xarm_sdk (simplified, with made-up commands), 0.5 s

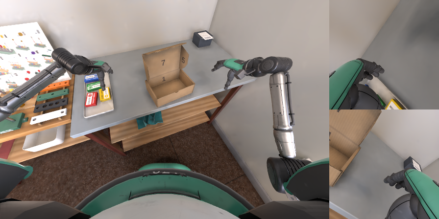R 546 -279 923, 21 7 -97, 90 37 23, 96, tips 15 -12 123, 21 103 125, 4 106 126, -12 107 121, -28 103 103. L 552 298 907, 9 9 -99, -99 7 -8, 96, tips 15 11 123, 21 -104 125, 4 -105 126, -13 -106 122, -28 -104 102. Base. Head 0 52. Camera 117 0 1305, 53 0 -85, 0 -100 0
right.set_servo_cartesian([545.9, -278.8, 922.9, 167.0, 0.7, 112.0])
right.set_gripper_position(850)
right.move_thumb(15.0, -12.5, 122.9)
right.move_index(21.2, 103.5, 125.0)
right.move_middle(4.2, 106.4, 125.6)
right.move_ring(-12.5, 106.8, 121.5)
right.move_little(-27.7, 102.5, 103.2)
left.set_servo_cartesian([551.8, 298.0, 906.7, -175.1, 5.6, -93.6])
left.set_gripper_position(850)
left.move_thumb(14.6, 11.3, 123.2)
left.move_index(21.3, -104.2, 124.5)
left.move_middle(4.2, -104.6, 125.6)
left.move_ring(-12.7, -105.6, 121.5)
left.move_little(-28.0, -104.0, 102.4)
base.move(0.0, 0.0, 0.0)
head.move(0.0, 52.0)

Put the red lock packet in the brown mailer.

right.set_servo_cartesian([546.0, -278.9, 922.7, 167.0, 0.7, 112.0])
right.move_thumb(15.2, -11.9, 123.2)
right.move_index(20.5, 105.0, 124.4)
right.move_middle(4.2, 106.6, 125.7)
right.move_ring(-13.2, 106.2, 121.9)
right.move_little(-28.0, 104.5, 102.0)
left.set_servo_cartesian([565.5, 395.9, 880.0, -180.6, -0.4, -99.3])
left.move_thumb(14.7, 11.3, 123.7)
left.move_index(21.3, -104.5, 125.3)
left.move_middle(4.2, -104.4, 125.6)
left.move_little(-27.9, -104.0, 102.5)
head.move(-0.2, 51.8)
